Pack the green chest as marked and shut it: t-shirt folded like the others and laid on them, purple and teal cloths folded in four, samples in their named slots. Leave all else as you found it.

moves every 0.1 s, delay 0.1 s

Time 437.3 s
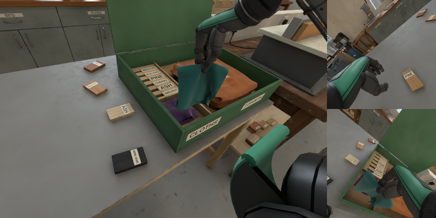C545 R532547333502600497449503586000t516536625i520551626m505551626r488548622l473549609e613542290 L385567252492599511555514418035t515478624i521428625m504429625r487428622l472426609e411508142 E465536

R482499496 B493483501
R483500497 B493484500
R483500497 B493484499
R484499496 B493485500
R484500497 B493485501
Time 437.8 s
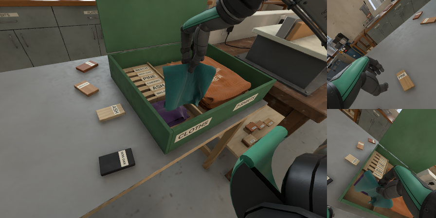C545 R523547332502600497449503586000t516536625i520551626m505551626r488548622l473549609e610536295 L385567252492599512555514418035t515478624i521428625m504429625r487428622l472426609e411508142 E465536

R485500497 B494486500
R486500497 B494486500
R487500498 B495488500
R488500498 B495489500
R489499497 B496490500
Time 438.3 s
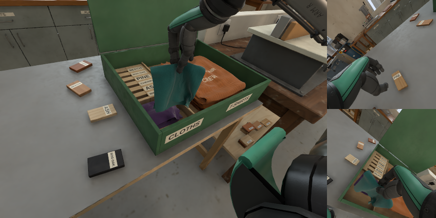C545 R516547330502600497449503586000t516536625i520551626m505551626r488548622l473549609e606532300 L384567252492599512555514418035t515478624i521428625m504429625r487428622l472426609e411508142 E465536

R490499498 B496491500
R492499498 B496492500
R493500499 B497493500
R494500499 B497494500
R496499499 B498496500
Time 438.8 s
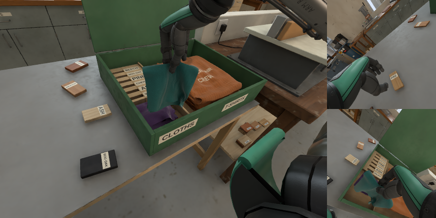C545 R512547329501600497449503586000t516536625i520551626m505551626r488548622l473549609e603529303 L384567252492599512555514418035t515478624i521428625m504429625r487428622l472426609e411508143 E465536

hold
R499499499
hold
hold
hold
